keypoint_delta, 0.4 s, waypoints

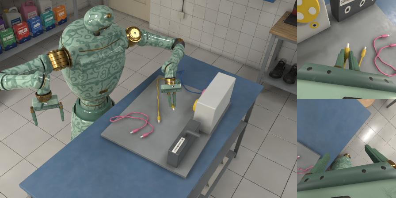R -424 1071 1058, 6 98 -19, -96 1 -28, 110. L 189 1212 1354, 12 79 -60, -98 -1 -21, 14. Base. Camera 2057, 3 65 76, 100 -4 0

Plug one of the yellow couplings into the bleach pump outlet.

R500500500 L510500483583499524546499536 B500500500
